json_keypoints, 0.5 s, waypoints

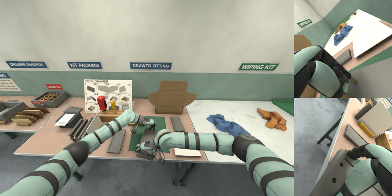R 394 23 36, 1 0 -100, 27 96 1, 81, tips 12 -16 100, 17 94 102, 3 92 104. L 535 -28 68, -2 -34 -94, -25 91 -33, 0, tips 18 -37 68, 14 -40 105, 5 -36 63. Base. Camera 122 3 631, 81 3 -59, 3 -100 0
{"right": {"points": [393.3, 22.0, 155.5, 380.8, -25.9, 35.2, 407.6, 71.1, 35.8], "thumb": [12.5, -16.3, 100.3], "index": [17.3, 93.7, 102.2], "middle": [3.1, 92.1, 104.5]}, "left": {"points": [536.8, 13.5, 180.6, 532.4, -18.4, 64.6, 537.4, -36.6, 71.1], "thumb": [17.7, -37.1, 67.5], "index": [14.4, -40.2, 104.6], "middle": [5.2, -36.5, 62.6]}, "base": [0.0, 0.0, 0.000]}

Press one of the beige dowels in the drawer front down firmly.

{"right": {"points": [393.5, 21.7, 149.6, 380.7, -26.5, 29.5, 407.3, 70.5, 29.7], "thumb": [12.3, 6.9, 104.4], "index": [18.2, 74.8, 107.2], "middle": [3.7, 79.8, 106.3]}, "left": {"points": [537.1, 13.7, 172.0, 532.1, -17.3, 55.7, 537.2, -35.5, 62.1], "thumb": [17.8, -37.2, 67.4], "index": [14.1, -40.7, 104.5], "middle": [5.1, -36.3, 62.8]}, "base": [-0.1, 0.0, 0.000]}
